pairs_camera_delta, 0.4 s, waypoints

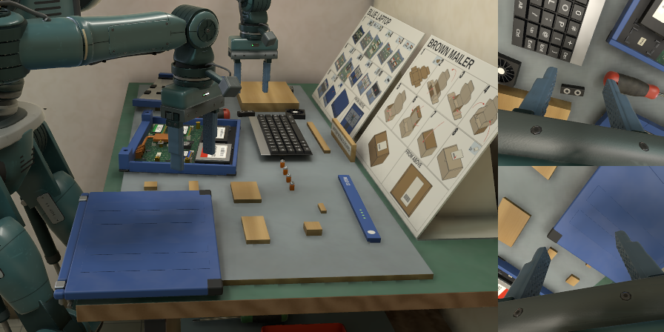R -91 -19 1066, -3 93 37, -52 30 -80, 78. L 6 -189 1558, -3 93 37, -98 4 -19, 56. Base. Camera 506, 3 -93 -37

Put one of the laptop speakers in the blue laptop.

R: position x=+0 y=+0 z=+0 | L: position x=-8 y=-5 z=+53 rotation rx=+0.0 ry=-1.2 rz=-0.5 | base forward=+0 left=+0 turn_left=+0.0
